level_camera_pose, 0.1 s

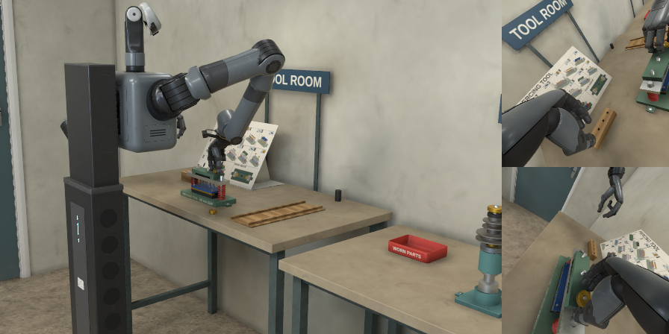R -127 459 2183, 1 100 1, -34 -1 94, 40, tips 16 19 124, 26 75 124, 6 75 125, -13 40 67. L -325 377 2483, 0 100 0, -98 0 -21, 18, tips 17 -29 124, 25 -64 125, 6 -64 125, -13 -40 67. Base. Camera 1393, 0 20 98, 100 -1 0
R468615796501600501466499594040t500500500i500500500m500500500r500500500 L419594871500600500402500479018t500500500i500500500m500500500r500500500 B500500500

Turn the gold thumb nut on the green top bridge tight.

R469615796500600500428500570040t500499500i500500501 Lt500501500
